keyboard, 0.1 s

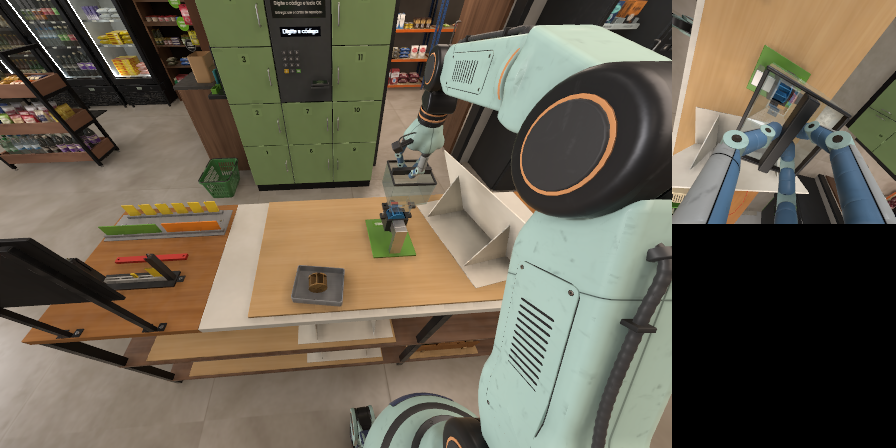R 210 365 533, -1 99 15, -6 -15 99, 15, tips 0 -11 148, 13 13 147, -13 13 148. Base. Head -4 48. Camera 1559, 0 74 67, 100 0 0

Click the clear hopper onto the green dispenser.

> f1 x15
